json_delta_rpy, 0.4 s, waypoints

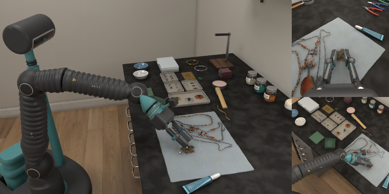R 655 252 37, 81 7 -58, 9 -100 0, 21. Camera 996 -375 616, -54 68 -49, 80 60 -5

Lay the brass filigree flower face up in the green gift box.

{"arm": {"position": {"x": 7.8, "y": -5.2, "z": -1.6}, "rotation": {"roll": 0.3, "pitch": -0.4, "yaw": 0.1}}}
